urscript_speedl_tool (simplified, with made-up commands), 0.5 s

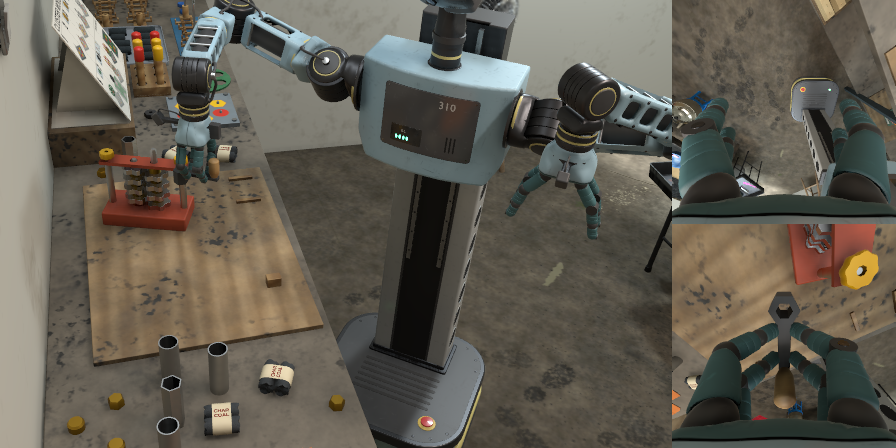R -238 853 1324, 0 100 -1, 25 1 97, 8, tips 18 -11 130, 19 12 131, -19 12 131, -19 -12 131. L 398 687 994, 0 100 0, -92 0 40, 112, tips 19 66 131, 19 -66 131, -19 -66 131, -19 66 131. Base. Camera 1051, 4 59 81, 100 -6 0

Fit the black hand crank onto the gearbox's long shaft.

right: speedl(in_tool([0.142, 0.049, -0.062, 0.00, -0.01, 1.33]), a=5)
right: rq_move(255)
right: set_thumb([0.000, 0.000, 0.000])
right: set_index([0.000, 0.000, 0.000])
right: set_middle([0.000, 0.000, 0.000])
right: set_ring([0.000, 0.000, 0.000])
left: speedl(in_tool([0.000, 0.001, 0.000, 0.00, 0.00, 0.00]), a=5)
left: rq_move(0)
left: set_thumb([0.000, 0.000, 0.000])
left: set_index([0.000, 0.000, 0.000])
left: set_middle([0.000, 0.000, 0.000])
left: set_ring([0.000, 0.000, 0.000])
set_base([0.000, 0.000, 0.000])
